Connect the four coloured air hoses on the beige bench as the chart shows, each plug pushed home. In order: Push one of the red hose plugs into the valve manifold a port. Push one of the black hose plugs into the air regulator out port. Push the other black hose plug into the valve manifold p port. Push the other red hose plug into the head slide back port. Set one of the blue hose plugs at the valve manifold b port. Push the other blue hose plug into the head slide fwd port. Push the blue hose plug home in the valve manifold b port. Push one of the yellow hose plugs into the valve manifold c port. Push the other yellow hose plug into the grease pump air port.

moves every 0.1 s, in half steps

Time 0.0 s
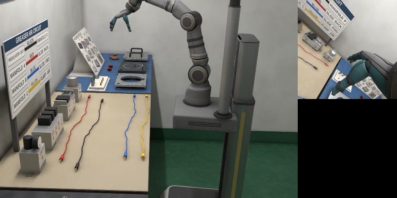C521 R464583737500600500401500512081t513490603i518589604m503590605e552564698

hold
B501503501
B504511502
R498500498 B508523504
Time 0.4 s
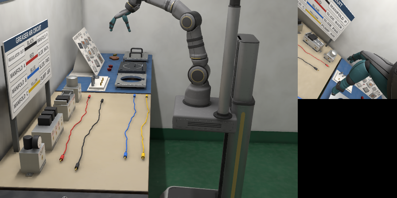C521 R464583736500600500401500512081t513490603i518589604m503590605e551564696

B512535507
B515544509
B518552511
B520559512
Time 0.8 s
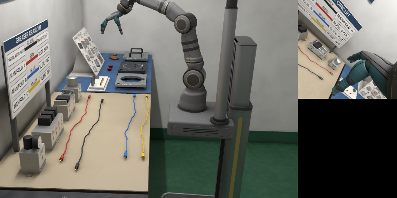C521 R453583713500600500400500509081t513490603i518589604m503590605e544564679

B521563513
B522564513
B522563512
B521561512
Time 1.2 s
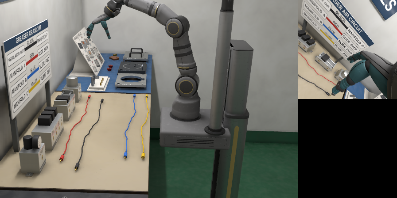C521 R440583682500600500400500505081t513490603i518589604m503590605e532564652

B518556511
B516548510
B513539508
B510528506
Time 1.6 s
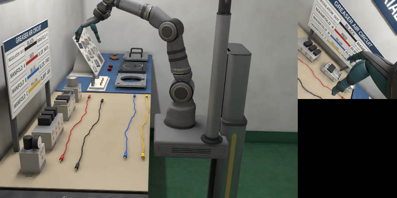C521 R431583660500600500400500502081t513490603i518589604m503590605e524564631

B506517503
hold
hold
hold
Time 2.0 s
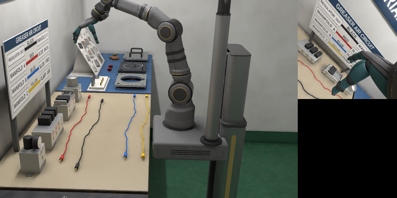C521 R431583657500600500400500502081t513490603i518589604m503590605e522564627

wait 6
Ri501500500m501500500
Ri502500500
Rm502500500
hold
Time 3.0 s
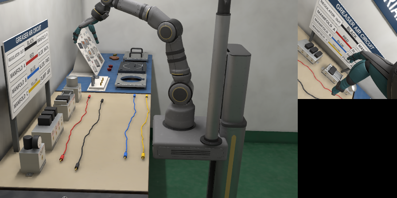C521 R430583657500600500400500502081t513490603i520589604m505590605e522564627

hold
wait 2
R497528468t500504501i500493501m500496500
R497558433498500500500t500509501i500487501m500490500
R498580405498498500500t500511501i500486501m500488500
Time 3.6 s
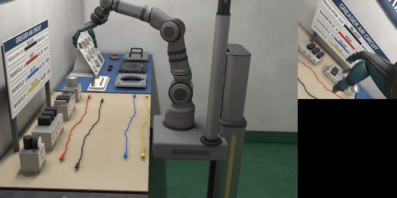C521 R430589651500600500400500502073t513496605i520579606m505583605e525563625

R499586397t500513500i500489500m500488500
R499588397498498502500t500511500i500489500m500488500
R497588397t500511500i500489500m500488500
R495588397496498502500t500513500i500489500m500488500
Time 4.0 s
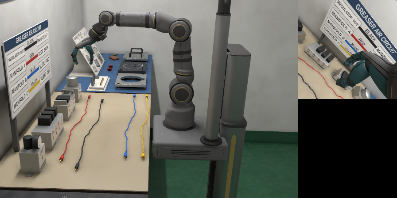C521 R430604634499600499400499501045t513509605i520565606m505568605e533562623

R493588397t500512500i500495500m500488500
R493588397496498500500t500509500i500495500m500495500
R491588396t500503500m500496500
R486588398496498500500t500499500i500498500
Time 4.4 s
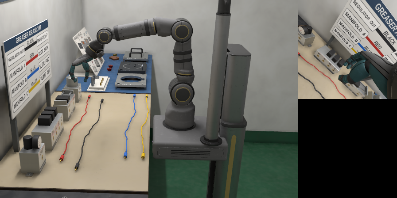C521 R428618616499600497400499501029t513519605i520559606m505560605e533562622

R484586400t500507499i500495499m500494499
R482584402t500502500i500499500m500499500
R482582406t500501500
R481580410498498502500
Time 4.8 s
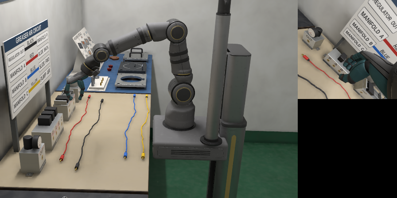C521 R426631602499600496400499500024t513521604i520558605m505558605e527563620

R479576413
R479572415
R478568419496500502500
R478566423
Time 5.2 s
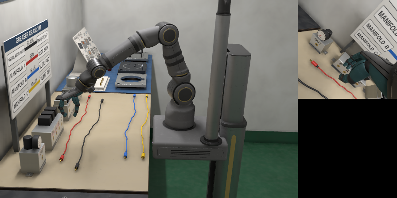C521 R422644586499600495400499499026t513520605i520558606m505558605e517565616

R479562427
R481560432
R481556436
R482554438498498502500
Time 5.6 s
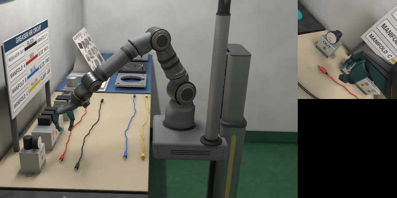C521 R419653576499600494400499500026t513520605i520558606m505558605e509569609

R484548444
R490534461
hold
hold
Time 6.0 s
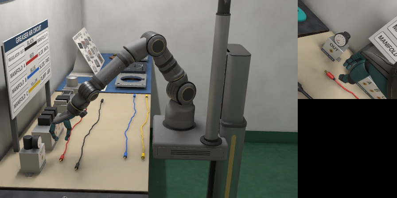C521 R417660568498600493400498499026t513520605i520558606m505558605e504573604

hold
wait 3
R498498504
hold
hold
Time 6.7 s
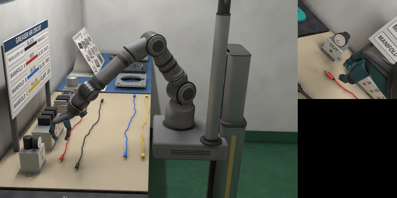C521 R417660568498600493400498499026t513520605i520558606m505558605e504573604

R500498502
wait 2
R500526502t500503499i500498499m500499499
R500552502500502500500t501509498i500495499m500496499
R500572502t500503500i500498500m500498500
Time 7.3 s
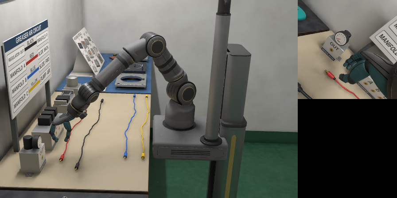C521 R417663568498600493400498499021t513523604i520556605m505557605e503574602

R500572502500504500500t501509498i500495499m500495499
R500566502t499496501i500502500m500501500
R500560502t499497501i500501501
R500550502i500502501m500501501
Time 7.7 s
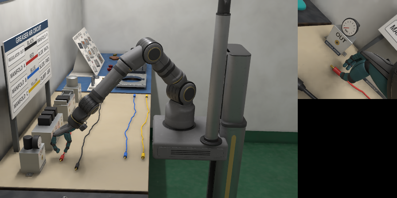C521 R417675568498600493400498501018t513525604i520555605m505556604e500579596

R500538502
R500522502
hold
R500504500
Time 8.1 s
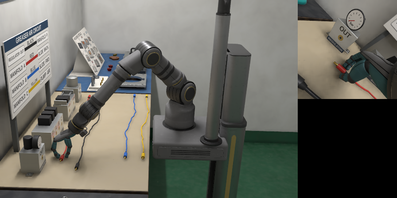C521 R417679568498600493400498501020t512523605i520555606m505555605e500581593

hold
Rt501501500
hold
Rt501506500i500494500m500495500
hold
Ri500494500m500495500
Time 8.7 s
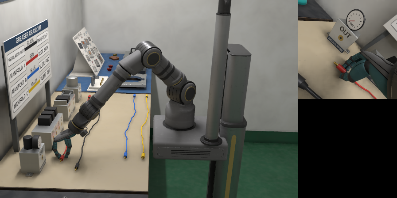C521 R417679568498600493400498500015t512524605i520552606m505552605e500581593

R498504502t501507500i500494500m500495500
Rt501507499i500494499m500495500
Rt501502499i500499499m500495500
Rm500495500
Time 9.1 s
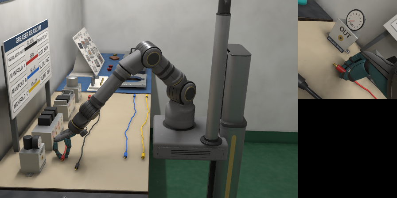C521 R417679568498600493400498501010t512525606i520548606m505547606e500581593

Rt501511498i499495499m500498499
Rt502520494i498490497m499496497
Rt502527490i497487495m499493495
R502494502500504500500t503528489i497486495m499490495
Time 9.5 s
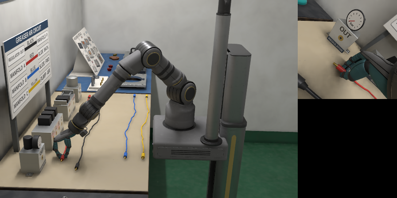C521 R417679568498600493400498501007t512527605i520548606m505546605e500582593

R504476502500508498500t503526489
R510456505500514498500t503526489m499490495
R519440512500520498500t503526489i497486494
R530440519498528498500
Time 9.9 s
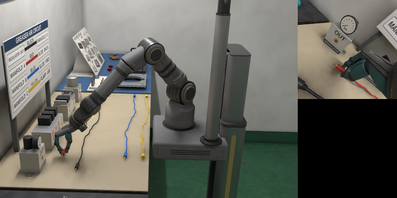C521 R419673569498600493400499509007t511528605i520548606m504547605e502578595

R537448530498538496500
R542458537498546496500
R546464541501550494500
R548468543500550496500
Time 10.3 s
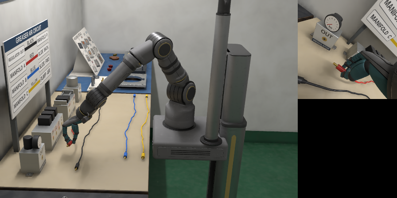C521 R426666574499600493406501534007t511528605i520548606m503547605e510573596

R546470543499550494500
R542474545499550494500
R538480544499550494500
R532486543500550496500
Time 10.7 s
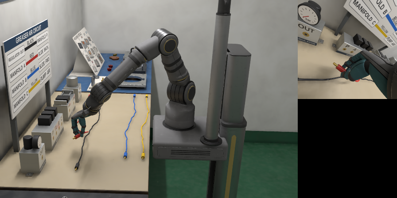C521 R433662581499600492419505559007t511528605i520548606m503547605e515570598

R524490541498550496500
R518494538498550496500
R512498535496550496500
R509504533496550498500
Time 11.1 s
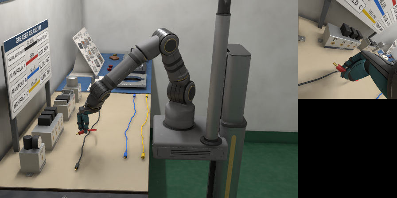C521 R436661587499600490440507579007t511528605i520548606m503547605e516570599

R507506533496550498500
R504510535496550498500
R500512534496550498500
R498512534496550498500
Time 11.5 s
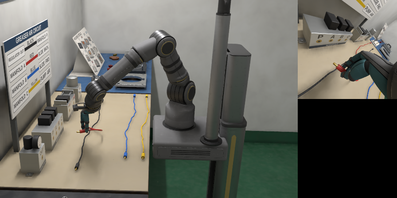C521 R437662593497599489465510593007t511528605i520548606m503547605e513571597

R499514532496550498500
R497514530496550498500
R497514526494550497500
R489518525494548497500
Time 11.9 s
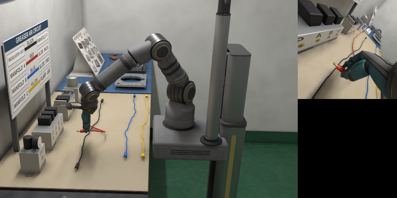C521 R436665597495599487493512599007t511528605i520548606m503547605e509574595

R479524526496546498500
R461528524496538498500
R446526517498528500500
R437518510498516500500
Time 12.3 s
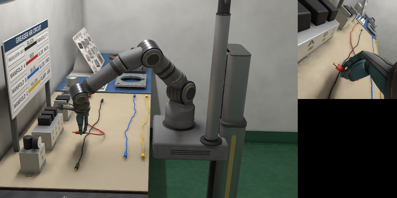C521 R430669600493599487514514598007t511528605i520548606m503547605e501581593

R437510506
R443504504
R449500503
R464498502
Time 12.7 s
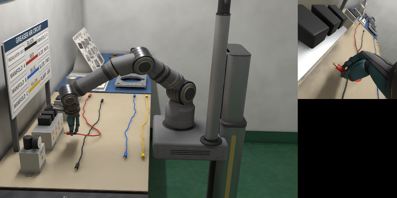C521 R420670601493599487516514598007t511528605i520548606m503547605e494588592

R478498502
hold
hold
hold
R492500501500494502500
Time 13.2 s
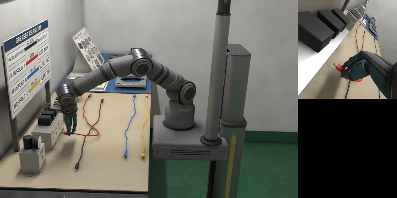C521 R418670601493599487516514598007t511528605i520548606m503547605e492590592

R484500500500488504500
R480500500500488504500
R480500502
R482500502
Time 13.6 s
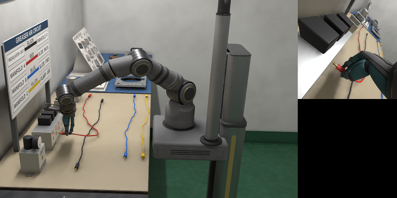C521 R416670601492599486511515598007t511528605i520548606m503547605e491590593

R482500502
R484500500
R484498500
R486498501
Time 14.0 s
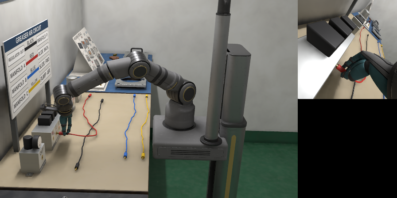C521 R413670601492599486510515598007t511528605i520548606m503547605e489592593

R486498501
R488500501
hold
hold
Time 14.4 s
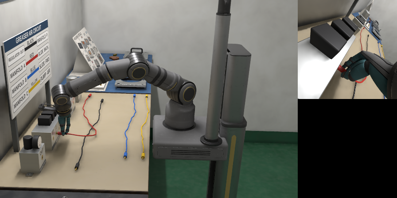C521 R412670601492599486510515598007t510529605i520548606m503547606e488594593

hold
R490498499t505529487i497484493m501487493
R486498499t506531485i497483492m501486492
R482498498i497482492
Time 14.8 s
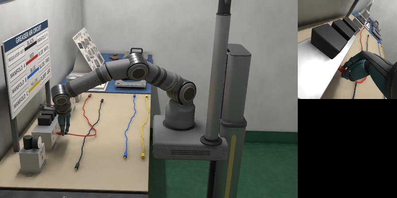C521 R411670600492599486510515598007t509529605i517548606m504547606e488594593

R480498498
R478498498
R477498494i492484493
R477498490
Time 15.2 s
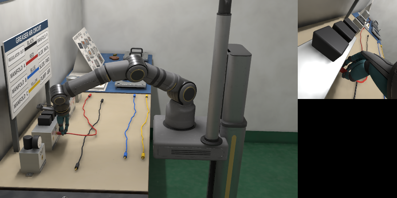C521 R410670601493599487511514598006t507530604i524547606m504548606e486596593

R477498490
R481500494
R486500499
R486500501
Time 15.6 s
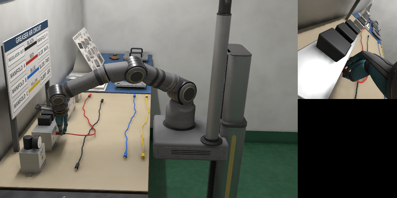C521 R409670600493599486511514598006t507531604i520550607m503549606e486598593

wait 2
R494500501
R504498502
R506498503
R508498503t506522491i498485494m501487494
